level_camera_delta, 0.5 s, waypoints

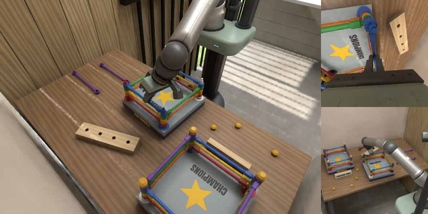R -60 516 508, -42 90 13, -69 -23 -68, 8. Base. Camera 654, -2 74 67, 100 2 0

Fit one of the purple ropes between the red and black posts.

R500496500500500500512 B500500500
